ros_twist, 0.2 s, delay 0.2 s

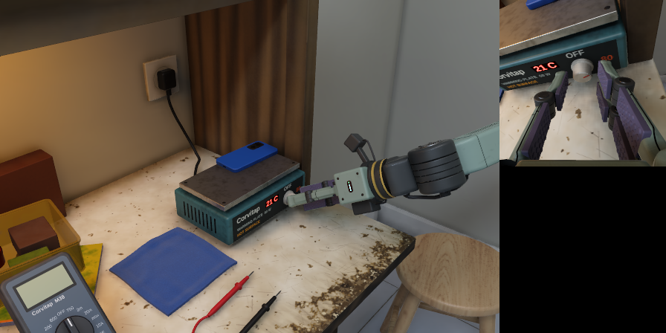R 551 529 44, 47 72 -50, 66 -67 -34, 34. Camera -186 646 523, 87 -2 -49, -4 -100 -2

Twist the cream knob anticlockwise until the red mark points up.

twist: {linear: {x: 0.001, y: 0.000, z: -0.003}, angular: {x: 0.00, y: 0.00, z: 0.00}}
gripper: {position: 0.034}
